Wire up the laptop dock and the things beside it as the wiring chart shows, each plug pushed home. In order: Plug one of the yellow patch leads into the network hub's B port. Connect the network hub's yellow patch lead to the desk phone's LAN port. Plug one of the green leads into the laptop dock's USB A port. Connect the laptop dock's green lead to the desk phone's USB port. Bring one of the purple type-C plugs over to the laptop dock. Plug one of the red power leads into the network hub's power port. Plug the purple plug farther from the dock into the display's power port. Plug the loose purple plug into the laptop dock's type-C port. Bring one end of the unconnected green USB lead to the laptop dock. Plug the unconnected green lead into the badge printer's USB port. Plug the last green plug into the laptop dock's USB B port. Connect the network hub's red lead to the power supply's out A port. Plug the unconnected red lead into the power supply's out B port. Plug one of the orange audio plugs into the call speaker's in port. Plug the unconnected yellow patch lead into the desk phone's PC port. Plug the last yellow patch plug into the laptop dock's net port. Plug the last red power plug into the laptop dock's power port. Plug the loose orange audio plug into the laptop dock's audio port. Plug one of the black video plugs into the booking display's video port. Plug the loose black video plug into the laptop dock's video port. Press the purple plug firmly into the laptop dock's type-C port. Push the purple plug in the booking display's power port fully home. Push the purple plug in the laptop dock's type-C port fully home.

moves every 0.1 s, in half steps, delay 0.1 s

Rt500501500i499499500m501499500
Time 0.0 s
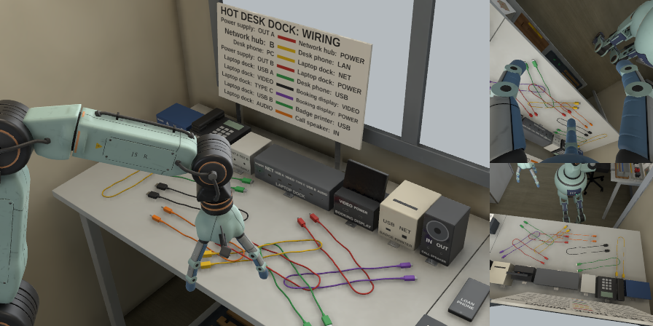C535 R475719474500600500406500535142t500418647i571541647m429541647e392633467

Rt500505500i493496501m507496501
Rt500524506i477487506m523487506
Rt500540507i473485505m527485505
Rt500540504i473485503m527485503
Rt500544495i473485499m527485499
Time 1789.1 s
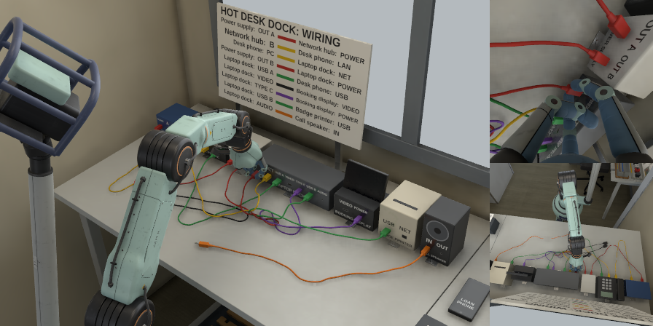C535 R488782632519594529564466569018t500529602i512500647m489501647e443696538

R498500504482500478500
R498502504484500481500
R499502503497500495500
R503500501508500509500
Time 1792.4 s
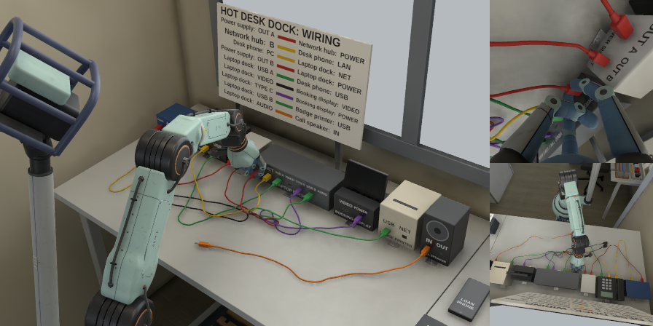C535 R488782633526593527561462570018t500529602i512500646m489500646e441696539

R500500504494500494500
R503500501509500511500
R504500500515500517500
R504500500513500514500
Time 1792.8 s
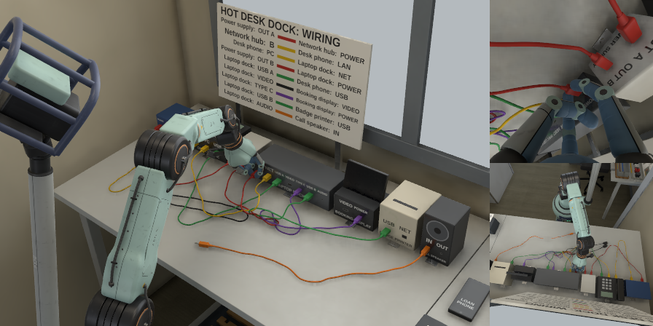C535 R488782633530592524559462571018t500529602i512500646m489500646e440697541

R504500500508500507500
hold
hold
hold
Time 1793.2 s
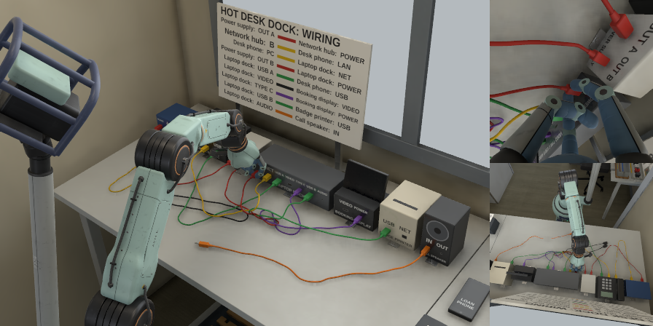C535 R488782633525592530562462569018t500529602i512500646m489500646e441695539

hold
R503500501507500508500
R503500501514500515500
R506502499515500517500
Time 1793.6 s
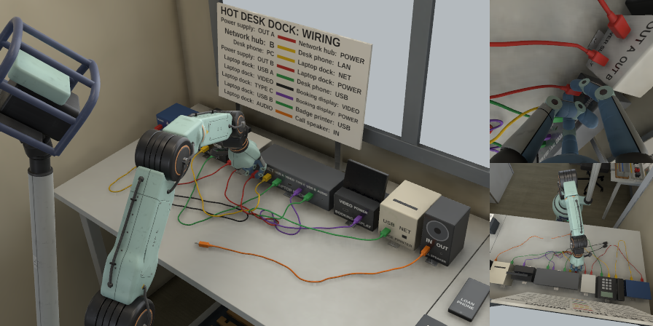C535 R488782633521592533563462567018t500528602i512500646m489500646e441695538

R504502500513500514500
R502500503502500499500
R500500504488500484500
R497500506482500478500
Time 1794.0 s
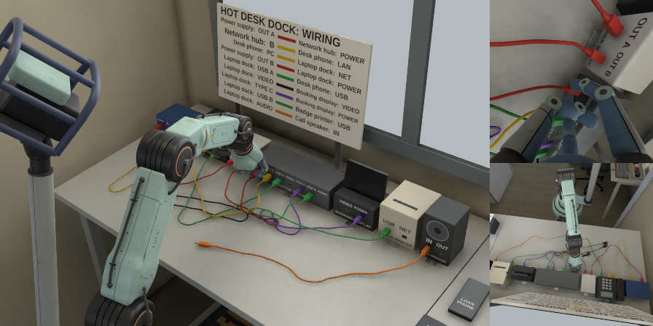C535 R488782632517592536565462566018t500529602i512500646m489500646e443694536

R497500506481500476500
R499500505480500474500
R499500505482500478500
R500500504497500495500
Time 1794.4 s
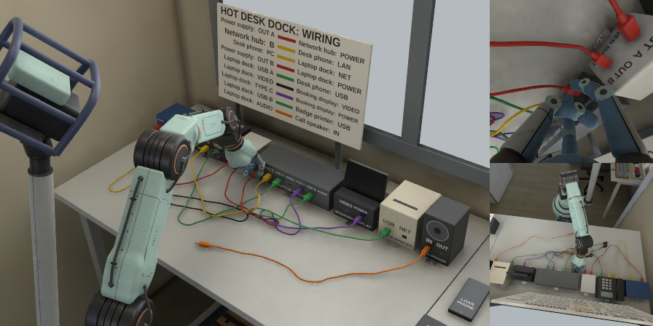C535 R488782633533591523558461571018t500528602i512500646m489500646e440696540

R505502501513500511500
R506500499521500520500
R506500499520500523500
R507500500520500523500
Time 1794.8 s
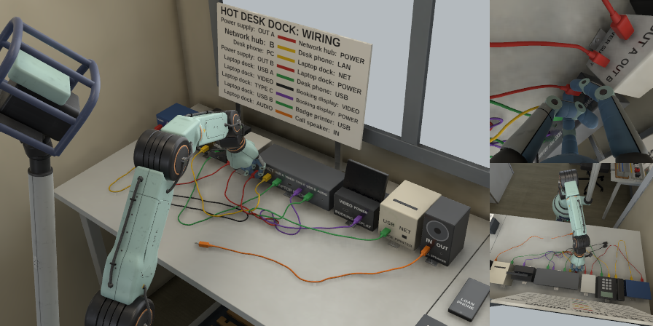C535 R488782633525591531562460568018t500529602i512500646m489500646e441695539

R507500500518500519500
R504500502504500502500
R500500504489500485500
R497502506482500478500
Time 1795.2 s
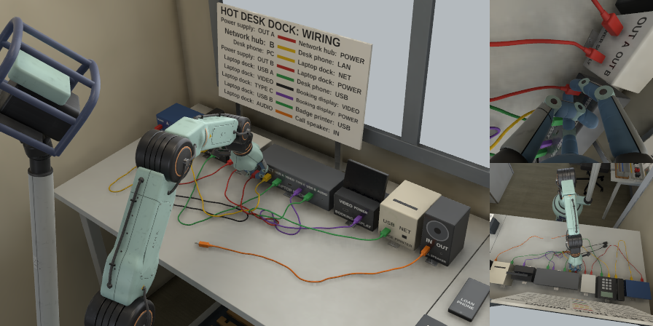C535 R489782633519591537565460565018t500529602i512499646m489500646e442694536

R500500507481500476500
R500500507481500476500
R498500508482500478500
R500500504496500493500
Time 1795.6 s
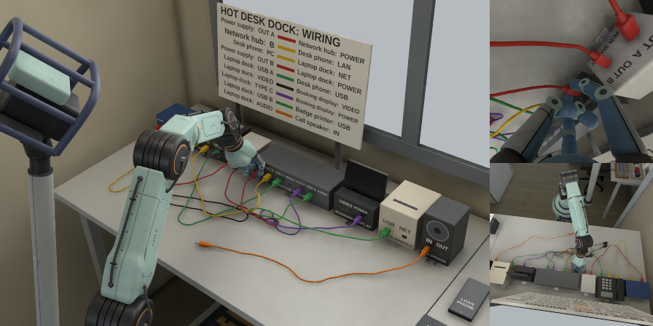C535 R488782633534591525558459571018t500528602i512499646m488499646e440696540

R505500501511500510500
R506500499515500517500
R504500500513500514500
R504500502
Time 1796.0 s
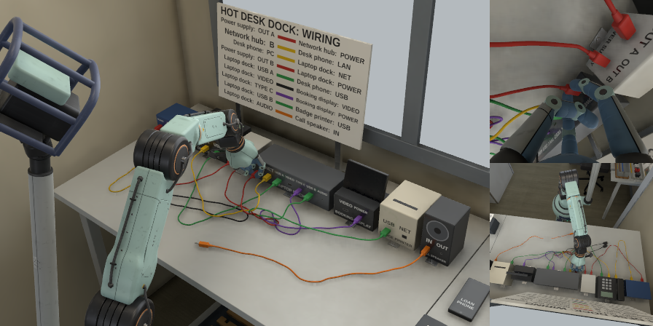C535 R488782633528591530560459568018t500529602i512499646m489499646e440695539

R504500502504500502500
hold
hold
hold
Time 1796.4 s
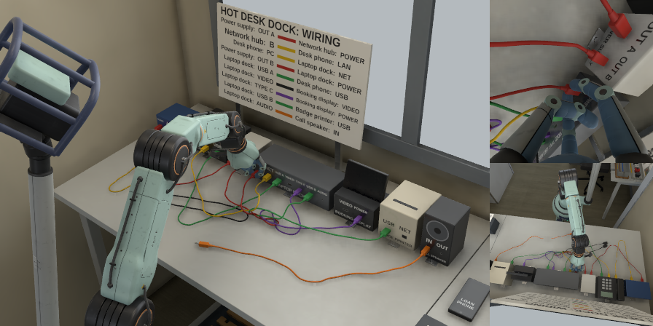C535 R488782633526591532561459567018t500528602i512499646m489499646e441695538

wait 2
R501500502
R500500500
hold
R500500500
R499500498
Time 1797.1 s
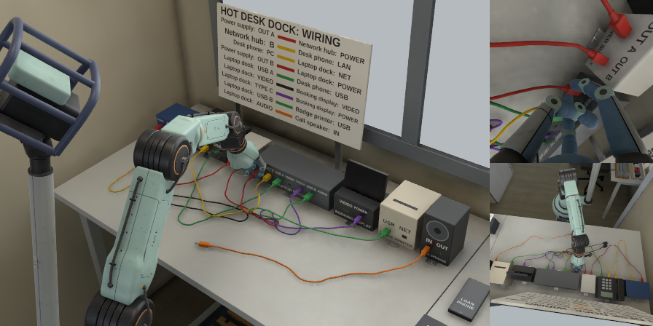C535 R488782633526591532561459567018t500529602i512499646m489500646e441695538

hold
hold
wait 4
R500500500
R500500500502498499500
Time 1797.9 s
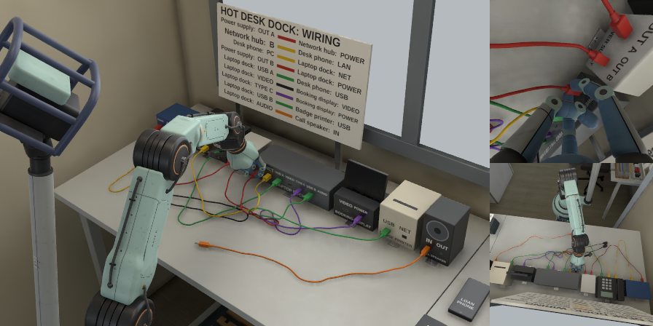C535 R488782632526591532561459567018t500529602i512500646m489500646e441694537

R500500500502498496500
R500500500502498496500
R501500502503498498500
R501500502503498498500
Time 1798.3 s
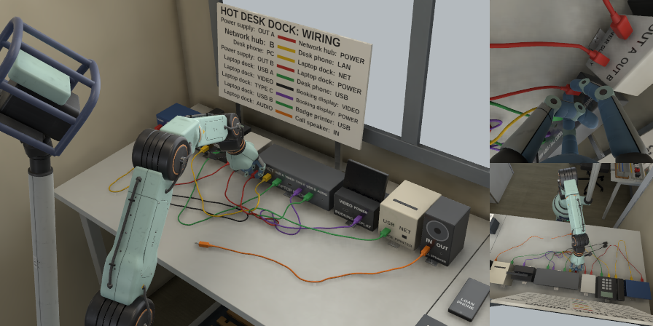C535 R488782632528590534560457568018t500529602i512500646m489500646e440694537

hold
R501500502502498499500
hold
R501500502502500499500
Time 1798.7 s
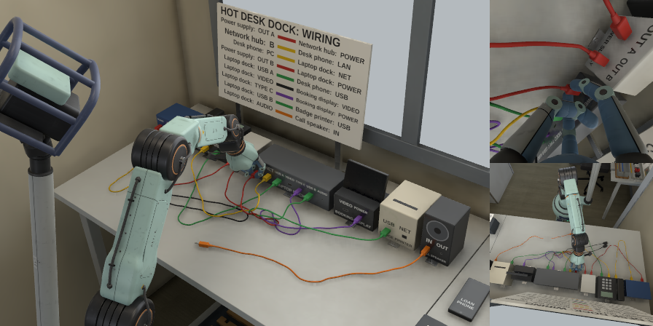C535 R488782632528589536558455568018t500528602i512500646m489500646e440693536

hold
hold
hold
R501500502500496500500
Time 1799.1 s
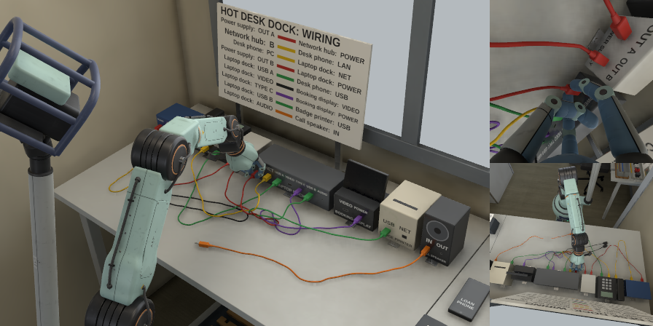C535 R488782632528589536558454567018t500529602i512500646m489500646e440693536

R503500501500494500500
R504500500500494500500
R505500501500494500500
R502500503502500499500
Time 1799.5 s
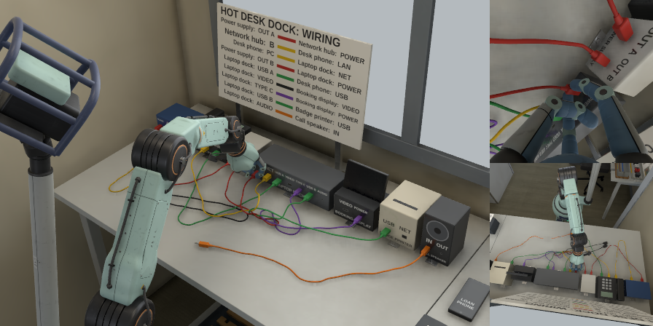C535 R488782632527589537556454570018t500528602i512500646m489500646e440693536

R500500504502506499500
R500500504500508500500
R499500505500508500500
R500500507500508500500
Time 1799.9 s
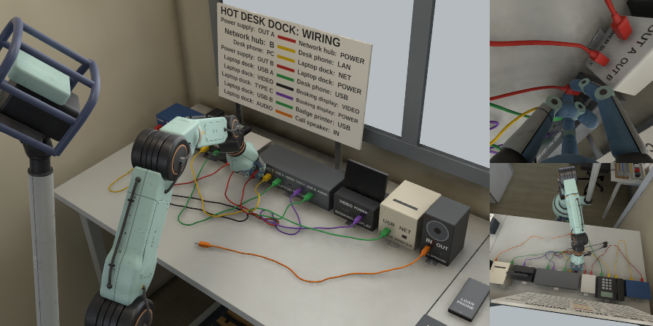C535 R488782632528589536558454567018t500529602i512500646m489500646e440693536

R501500506500508500500
R502500503500502500500
R504502502502494499500
R505502501502492499500
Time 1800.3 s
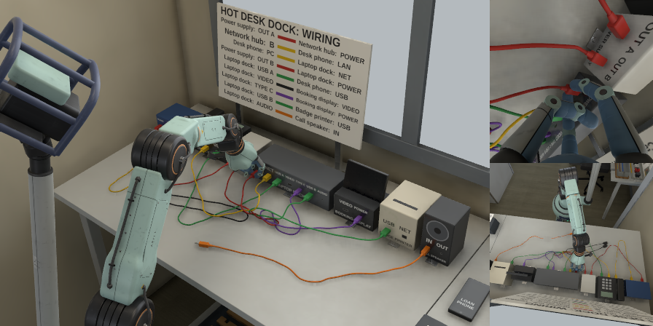C535 R488782633529589535560454566018t500529602i511500646m488499646e440694537

R505500501500492500500
R505500501500490500500
R505500501500492500500
R505500504500498500500
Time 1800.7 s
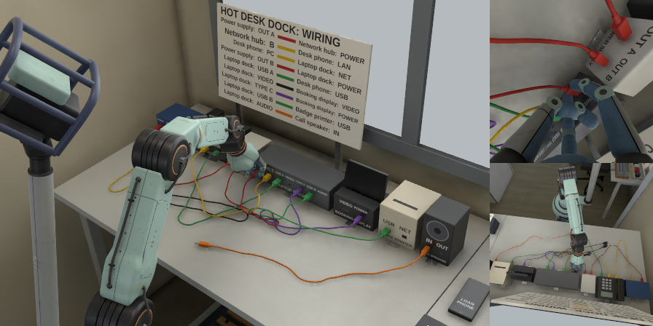C535 R489782633527589537556454569018t500529602i512499646m488499646e440693536

R503502505500504500500
R501502506502508499500
R501500506502510499500
R501500506500510500500
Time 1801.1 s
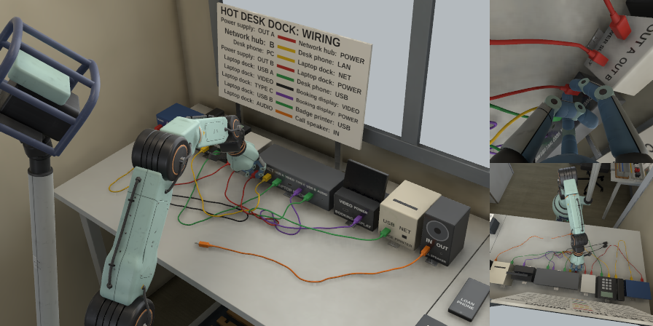C535 R488782633528589536558454567018t500529602i512499646m489499646e440693536

R499502505500508500500
R502502503499500498500
R504500502499494498500
R505500501502492499500
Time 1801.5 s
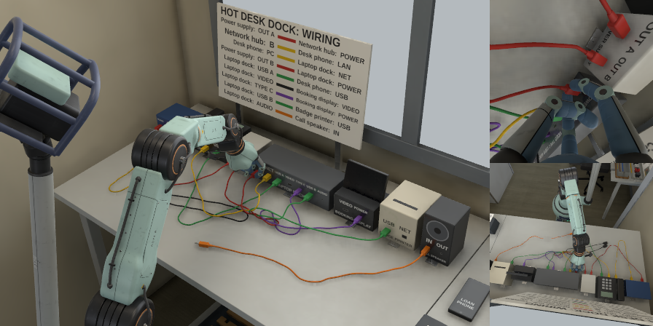C535 R488782633530589535560454566018t500528602i512499646m489499646e440694537

R505500501502494499500
hold
R502502503
hold
